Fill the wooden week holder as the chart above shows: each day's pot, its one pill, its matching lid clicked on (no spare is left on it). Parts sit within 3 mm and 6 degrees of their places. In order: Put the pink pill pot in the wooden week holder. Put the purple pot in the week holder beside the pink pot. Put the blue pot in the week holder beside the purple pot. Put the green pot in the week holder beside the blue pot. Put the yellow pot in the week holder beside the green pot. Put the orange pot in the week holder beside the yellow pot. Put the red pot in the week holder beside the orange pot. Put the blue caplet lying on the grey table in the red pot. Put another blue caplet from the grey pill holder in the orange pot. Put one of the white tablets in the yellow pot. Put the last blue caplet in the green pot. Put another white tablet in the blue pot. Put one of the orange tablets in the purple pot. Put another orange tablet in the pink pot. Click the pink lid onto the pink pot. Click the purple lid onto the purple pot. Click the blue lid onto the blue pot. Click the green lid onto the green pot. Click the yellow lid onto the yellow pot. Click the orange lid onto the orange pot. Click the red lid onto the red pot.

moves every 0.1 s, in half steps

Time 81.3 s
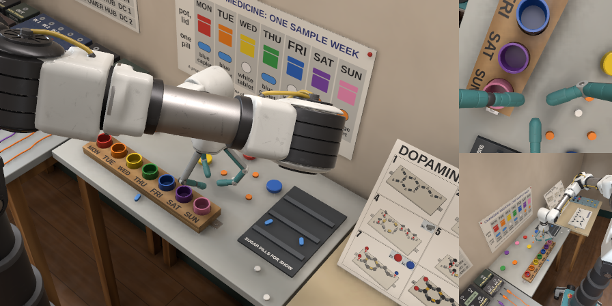C543 R499744475500600500569500572030t500479667i519511667m482510667e530633401

R632496420
R632498420500504500500
R633502418
R616512427
R591526443500502498500
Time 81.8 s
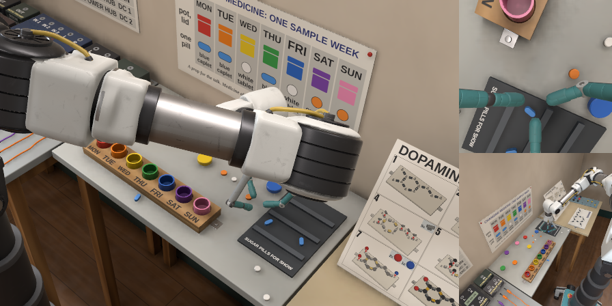C543 R524745460499600500571500571030t500479667i519511667m482510667e531626382

R556530464
R528522481
hold
hold
hold
R498498500
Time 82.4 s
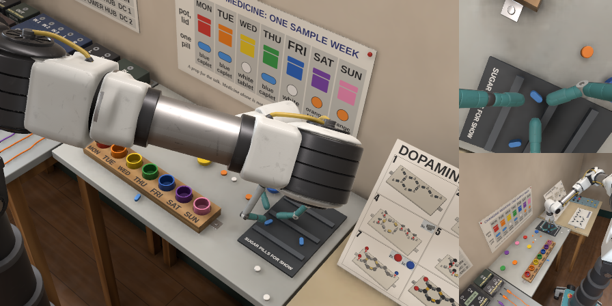C543 R530749457500600500571500570030t500479667i519511667m482510667e530626379

hold
R498506500e501498504
R498518500e502502513
R498530500
R496538499
R496538499
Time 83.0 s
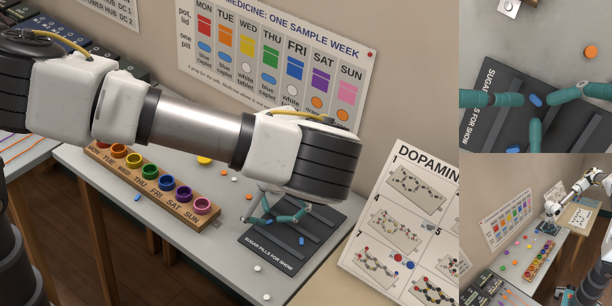C543 R530753457500600500571500570030t500479667i519511667m482510667e531627381

R496530497
R496520499
hold
R496508497t500497503m500500501
Rt500496504
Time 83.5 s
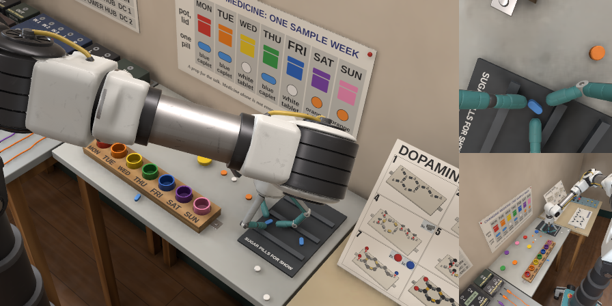C543 R530756457500600500571500570028t500482665i518511667m482510667e530629383

Rt500495505
Rt500494505
Rm500501500
Rt500502503i496498501m505498500
Rt500503502i496498500
Rt500503502i496498500m504497500
Rt500504501i496498500m504497500
